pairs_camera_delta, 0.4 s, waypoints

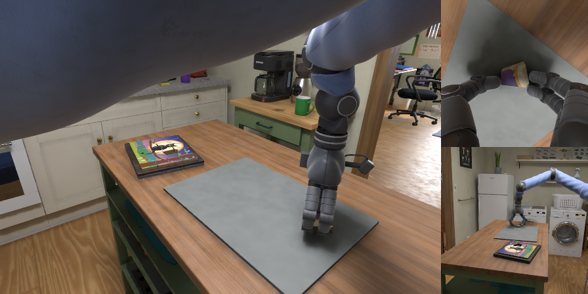R 212 159 595, -1 93 38, -37 35 -86, 50, tips 0 -37 160, 15 35 161, -15 35 162. Base. Camera 403, 0 -92 -39

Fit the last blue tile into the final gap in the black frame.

position x=+0 y=+0 z=+0 grip=-8 thumb thumb_x=+0 thumb_y=+4 thumb_z=-1 index index_x=+0 index_y=-6 index_z=-1 middle middle_x=+0 middle_y=-4 middle_z=-1 | base forward=+0 left=+0 turn_left=+0.0
